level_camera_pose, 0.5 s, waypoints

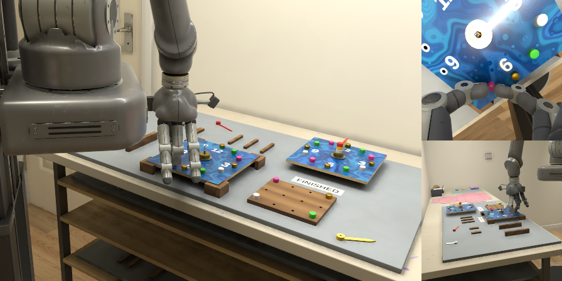R -63 438 988, 0 100 0, 22 0 -98, 7, tips 0 -17 158, 30 123 158, 0 13 160, -30 123 159. Base. Camera 487, 2 36 93, 100 -6 0
R484609497500600500522500402007t500500500i500500500m500500500r500500500 B500500500

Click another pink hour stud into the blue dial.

R484611497500600500522500402000t500505498i500492506m500492496r500497502
